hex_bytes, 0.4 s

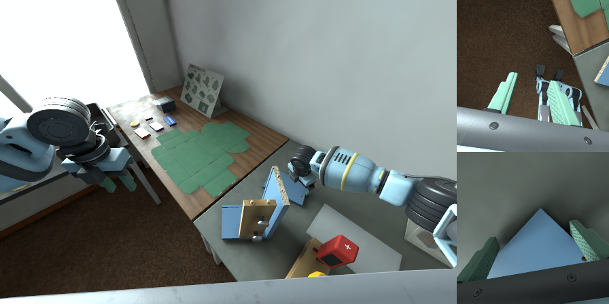R 330 597 401, 28 95 13, 40 0 -92, 100. L -288 355 227, 0 100 -1, 100 0 6, 44. Base. Head -3 45. Camera 1375, 0 70 71, 100 0 0

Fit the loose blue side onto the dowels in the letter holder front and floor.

6C17E279182480579F17D80080080080080080099D800800800800800
